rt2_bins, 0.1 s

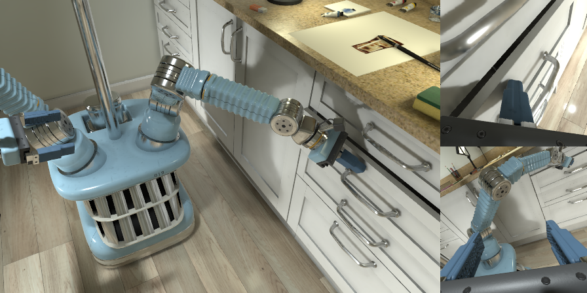R 396 -155 217, -13 97 -21, 97 7 -25, 94. L 705 477 88, 63 60 -50, 45 -80 -40, 0. Camera 1110 -116 710, -67 34 -66, 46 89 -1

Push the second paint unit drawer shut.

0 128 128 128 128 128 128 0 128 131 128 127 128 129 255
